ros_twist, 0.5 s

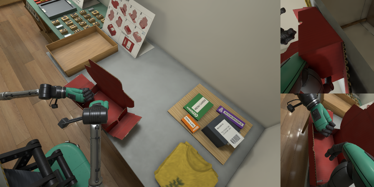R 458 -67 118, -6 -9 -99, 39 91 -11, 75, tips 16 -3 124, 24 87 126, 6 86 125, -10 41 66, -22 39 60. L 521 127 43, 90 15 -41, -17 99 -1, 0, tips 18 -36 107, 19 -50 108, 6 -45 62, -10 -43 56, -22 -42 51. Base. Camera 422 -355 734, 37 37 -85, 76 -65 4

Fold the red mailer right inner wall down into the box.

right_twist: {linear: {x: 0.069, y: -0.178, z: 0.071}, angular: {x: 0.49, y: -0.11, z: 0.63}}
right_gripper: {position: 0.063}
right_thumb: {thumb_x: 0.000, thumb_y: 0.018, thumb_z: 0.000}
right_index: {index_x: 0.000, index_y: -0.002, index_z: 0.000}
right_middle: {middle_x: 0.000, middle_y: -0.003, middle_z: 0.000}
right_ring: {ring_x: 0.000, ring_y: -0.002, ring_z: 0.001}
right_little: {little_x: 0.000, little_y: 0.000, little_z: 0.000}
left_twist: {linear: {x: 0.000, y: 0.000, z: 0.000}, angular: {x: 0.00, y: 0.00, z: 0.00}}
left_gripper: {position: 0.001}
left_thumb: {thumb_x: 0.000, thumb_y: 0.000, thumb_z: 0.000}
left_index: {index_x: 0.000, index_y: 0.000, index_z: 0.000}
left_middle: {middle_x: 0.000, middle_y: 0.000, middle_z: 0.000}
left_ring: {ring_x: 0.000, ring_y: 0.000, ring_z: 0.000}
left_little: {little_x: 0.000, little_y: 0.000, little_z: 0.000}
cmd_vel: {linear: {x: 0.000, y: 0.000}, angular: {z: 0.000}}
